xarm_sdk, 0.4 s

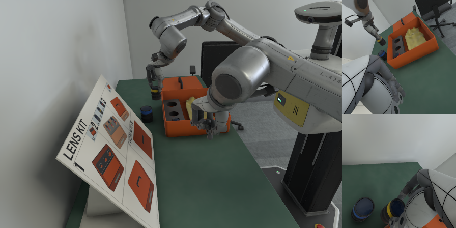R 694 -93 961, 2 1 -100, 57 -82 0, 22, tips 14 25 134, 16 76 135, 7 49 67, -11 47 60. L 561 305 973, 0 0 -100, -25 97 0, 0, tips 23 -48 87, 19 -51 134, 6 -47 81, -11 -44 72. Base. Camera 698 751 1300, -7 -87 -49, -99 10 -3
right.set_servo_cartesian([694.4, -92.8, 961.0, 179.7, -0.9, 34.5])
right.set_gripper_position(177)
right.move_thumb(14.4, 24.7, 133.5)
right.move_index(16.5, 76.2, 134.9)
right.move_middle(6.8, 48.9, 67.5)
right.move_ring(-10.9, 47.1, 60.2)
left.set_servo_cartesian([561.4, 304.9, 972.8, -179.8, 0.2, -165.4])
left.set_gripper_position(0)
left.move_thumb(22.5, -47.7, 86.6)
left.move_index(18.6, -51.4, 134.4)
left.move_middle(6.3, -47.4, 80.6)
left.move_ring(-10.8, -43.6, 71.5)
base.move(0.0, 0.0, 0.0)

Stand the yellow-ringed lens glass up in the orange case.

right.set_servo_cartesian([629.3, -56.7, 981.2, 180.1, -0.3, 23.2])
right.set_gripper_position(51)
right.move_thumb(14.4, 37.7, 130.5)
right.move_index(18.4, 63.6, 132.2)
right.move_middle(6.9, 48.1, 68.1)
left.set_servo_cartesian([561.2, 305.3, 972.9, -179.8, 0.2, -165.4])
left.move_thumb(22.5, -48.0, 86.4)
left.move_index(18.5, -51.3, 134.5)
left.move_middle(6.3, -47.4, 80.5)
left.move_ring(-10.6, -43.0, 71.7)
